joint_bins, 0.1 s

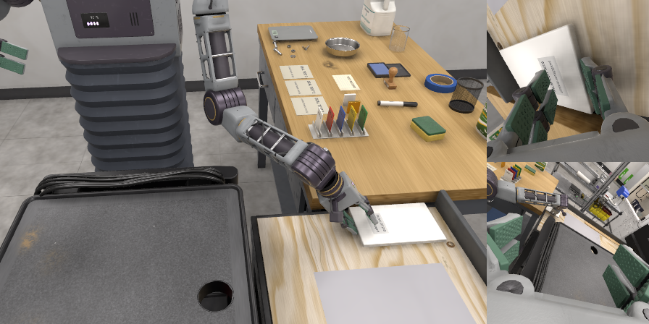R joints 39 57 -23 121 117 -63 123, 494 -106 1331, 11 92 -37, 95 1 31, 112. L joints 18 3 26 85 -38 -84 151, 532 606 906, -1 61 -79, -1 -79 -61, 45. Torso joints 493. Camera 1203 258 1645, -78 6 -62, 8 100 0

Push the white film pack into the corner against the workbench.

128 128 128 128 128 128 128 255 128 130 130 127 130 129 126 101 128
